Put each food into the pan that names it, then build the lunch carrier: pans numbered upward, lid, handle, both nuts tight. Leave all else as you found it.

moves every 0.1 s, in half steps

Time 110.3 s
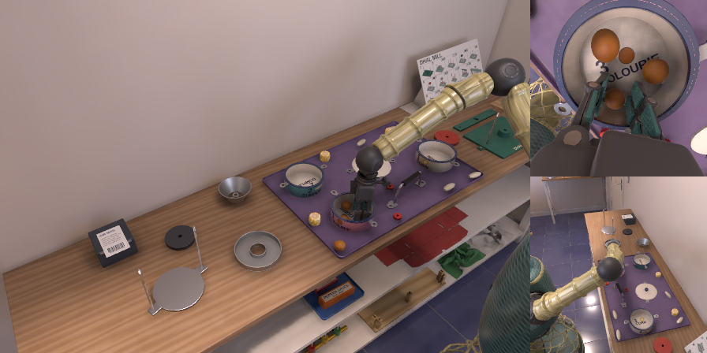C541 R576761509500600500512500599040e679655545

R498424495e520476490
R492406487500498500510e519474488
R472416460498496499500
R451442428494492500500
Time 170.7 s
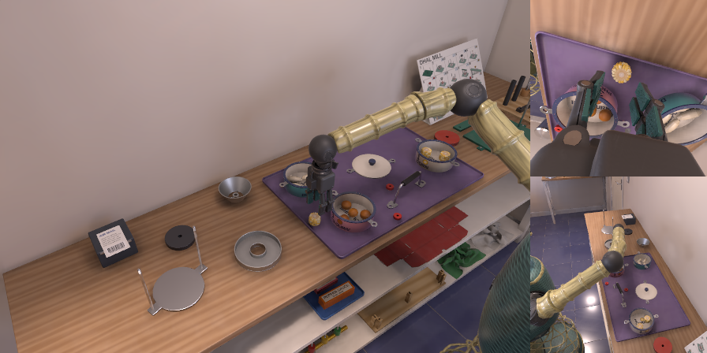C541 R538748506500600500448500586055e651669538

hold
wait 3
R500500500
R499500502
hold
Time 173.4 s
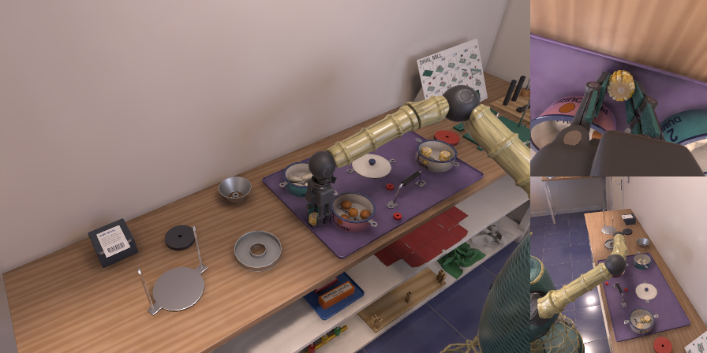C541 R538763507500600500449500586040e649675540

R506428502e518470496
R514408507e530464500
R541410527e555460513
R569428544e581462529
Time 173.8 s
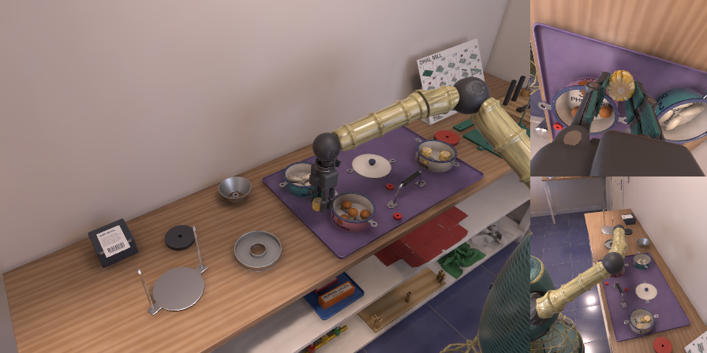C541 R543745509500600500449499586040e657667541

R595460557e597476545
R605488563e605490552
R607504563499498497500e607498551
R607506563e609504547
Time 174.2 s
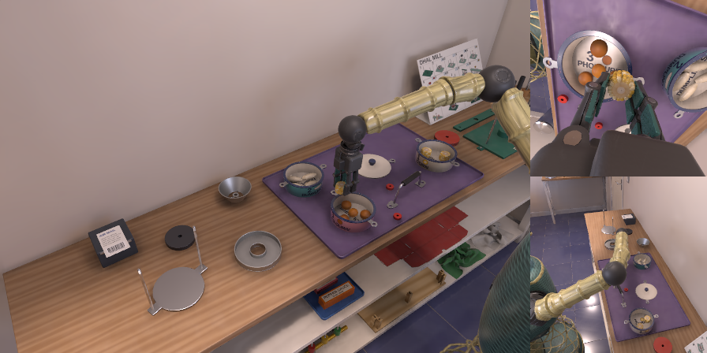C541 R564741522500600500448500585040e679663551

R608506566e612506542
R608508566e614510538
R609508564500498500500e615516534
R609506564e615520528
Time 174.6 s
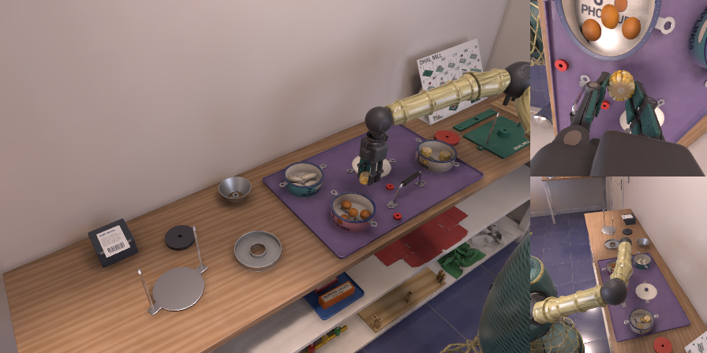C541 R588742536499600500447499585040e705666559

R609506564e615524524
R608508566e614528519
R608508566e614532515
R607506563e613536510
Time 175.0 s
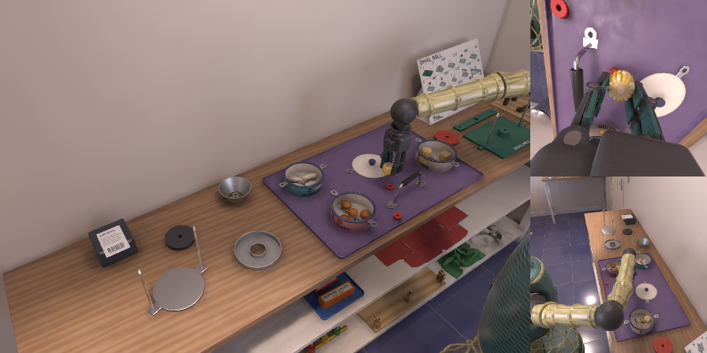C541 R612743550499600500447499585040e731672564

R609506564501498498500e612542506
R609508564e613544499
R608508566e608548496
R609506564e605552490
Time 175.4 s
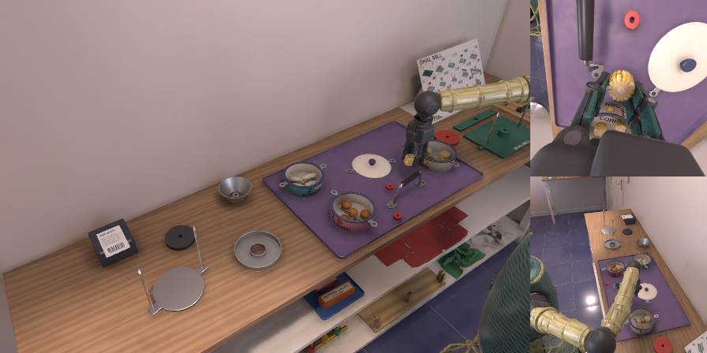C541 R635745564499600500446499584040e756682564

R606506565e600556487
R605506563e595560485
R599506561e584560483
R588506552501498496500
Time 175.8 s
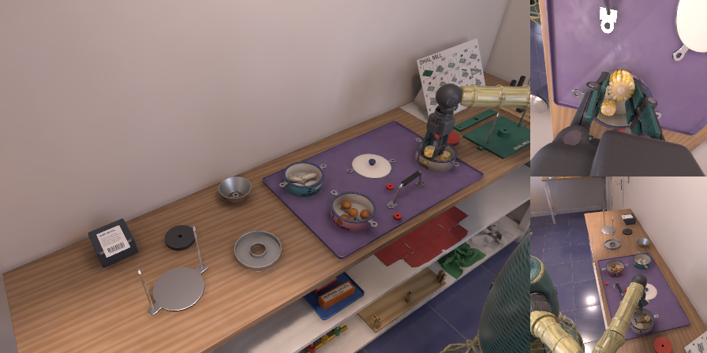C541 R658746578499600500446499584040e777695560

R565506538
R540502525501500498500
R519500513
R505500504
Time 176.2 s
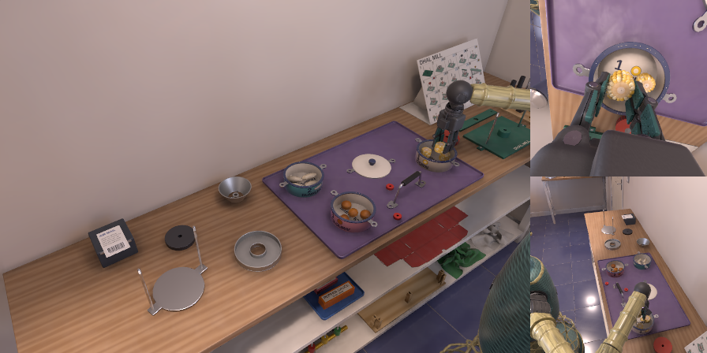C541 R669747584499600500446500584040e785701558

hold
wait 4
R499498497
hold
hold
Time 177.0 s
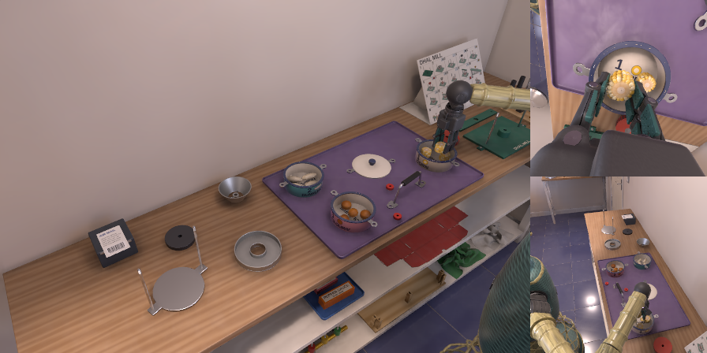C541 R669747584500600500446500584040e785701558

hold
R499516497
R499534497
R499554497
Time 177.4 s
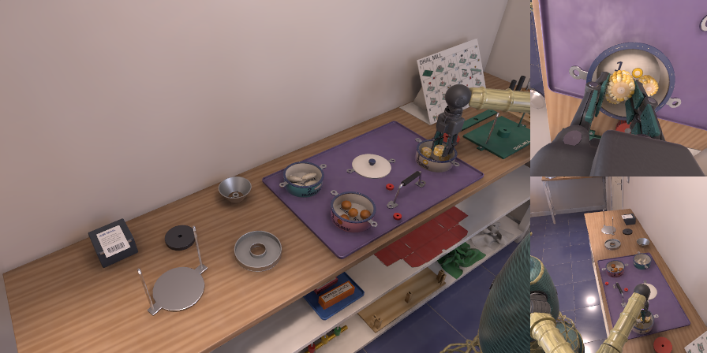C541 R668752584500600500446500584040e785702558

R500564500
R501554498
R499538497500500500505
R499518497
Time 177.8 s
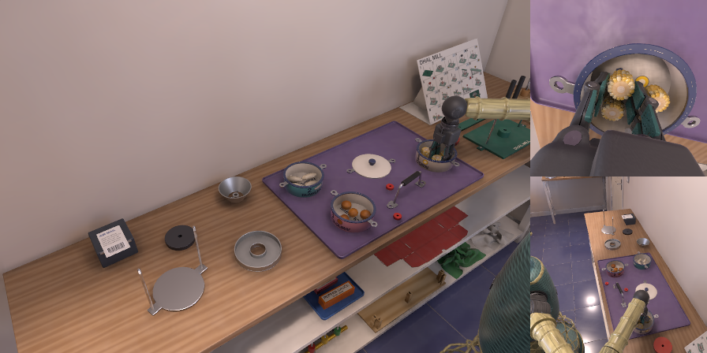C541 R668763584500600500446500584045e785705559

hold
hold
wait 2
R498496499
R498490499e502498501
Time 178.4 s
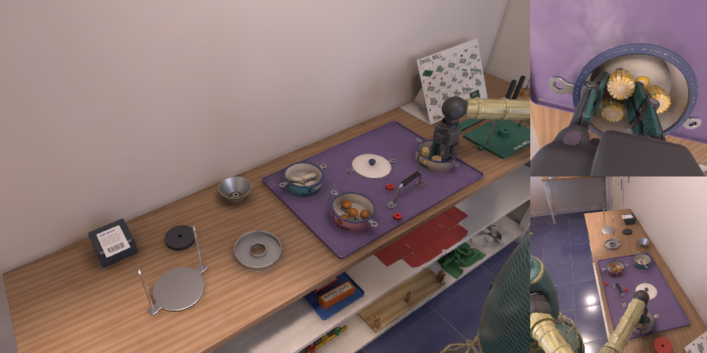C541 R668763584500600500446500584045e786705559

R499480497e502486501
R501470498e502472501
R501462498e500462500
R501456498e500458500
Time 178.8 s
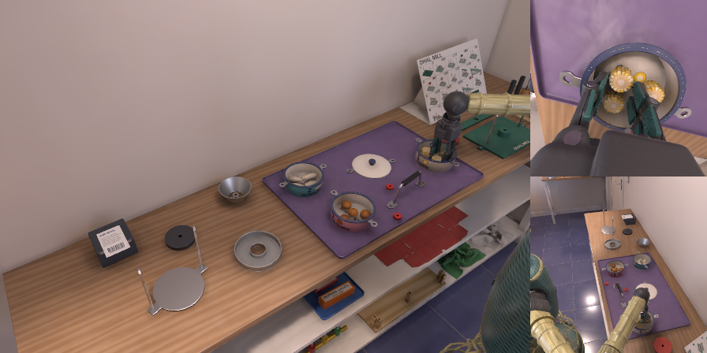C541 R668756584500600500446500584045e786699559

R498448499e500456500
R498448499e500454500
R499454497e500456500
R501456498e500456500
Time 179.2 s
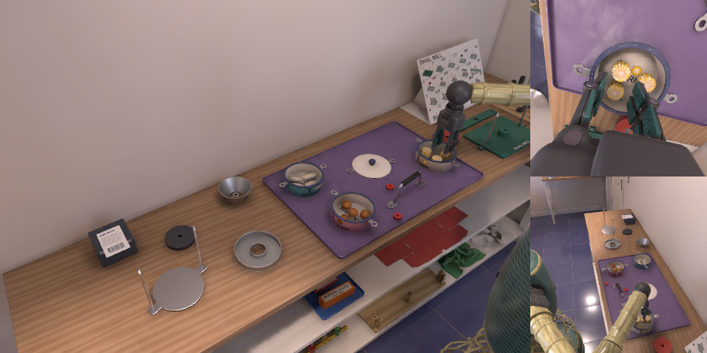C541 R668746584500600500446500584045e786690559

R500456500e500456500
R498456499e500456500
R499460497e500458500
R499458497e500458500
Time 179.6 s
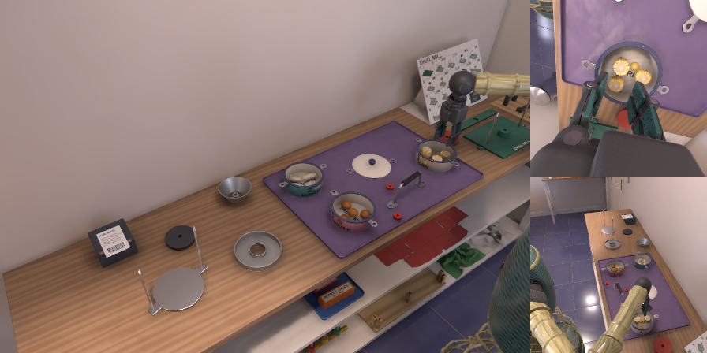C541 R668736584500600500446500584045e786680559

R500456500e500458500
R500456500e500458500
R499456497e500458500
R499460497e500460500
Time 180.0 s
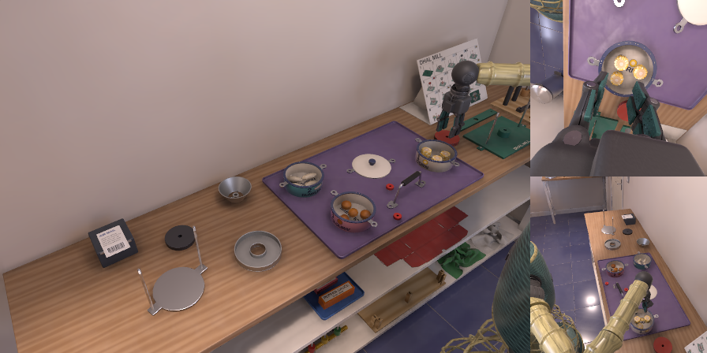C541 R668727584500600500446500584045e786671559

R498460499e500460500
R500460500e500460500
R501458498e500460500
R499458497e500460500
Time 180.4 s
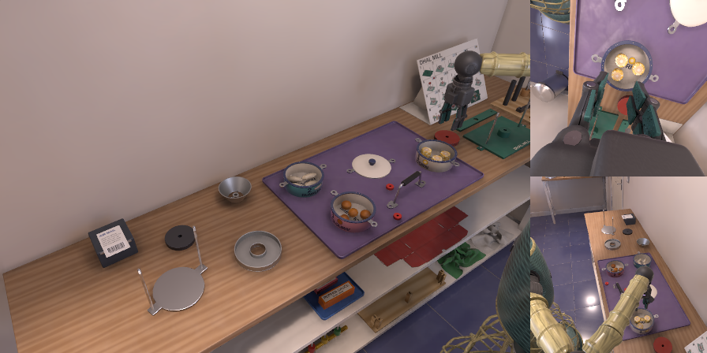C541 R669718584500600500446500584045e786662559

R499460497e500460500
R498460499e500460500
R498462499e500462500
R498464499e500464500
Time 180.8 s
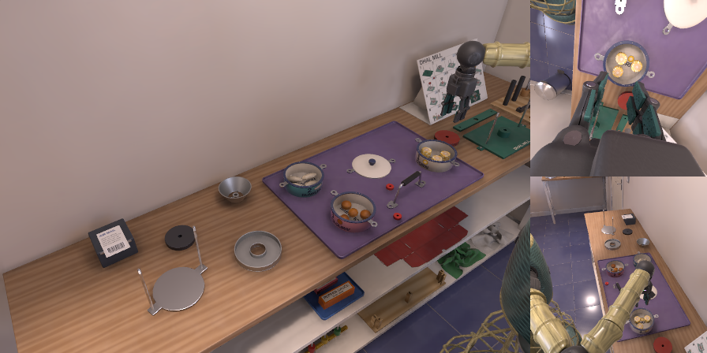C541 R668709584500600500446500584045e786653559

R501472498e502468501
R501482498e502474501
hold
hold
